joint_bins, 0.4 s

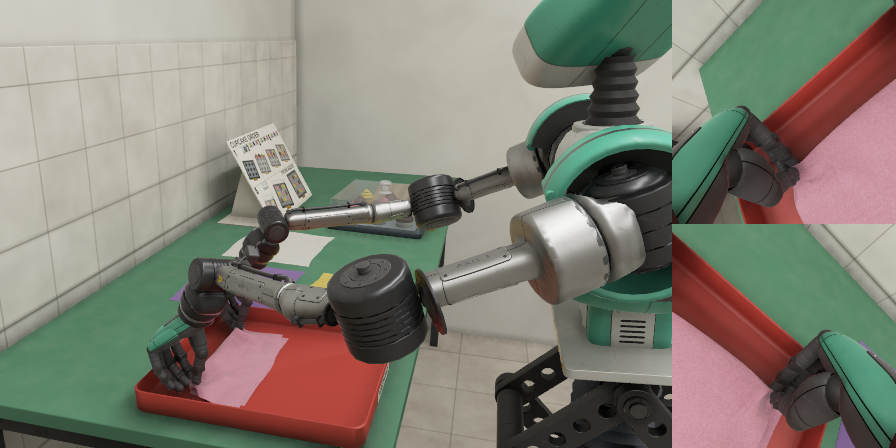R joints 65 15 -61 55 43 -62 30, 654 -84 30, -14 1 -99, 98 13 -14, 0, tips 16 36 122, 21 46 124, 4 46 125, -13 47 122, -28 49 109. L joints 73 23 -80 60 57 -56 36, 648 113 30, -14 -2 -99, -98 11 14, 0, tips 17 -34 123, 21 -47 125, 7 -46 124, -12 -47 122, -27 -49 109. Torso joints 278. Base. Camera 194 907 585, 24 -92 -30, -97 -25 2

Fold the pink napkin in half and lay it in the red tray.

129 126 128 123 129 129 126 0 127 120 133 129 137 133 128 135 131 128 133 128 128 132 128 128 125 128 123 129 129 126 0 126 136 133 129 118 133 127 123 130 128 123 128 127 124 128 128 128 128 128
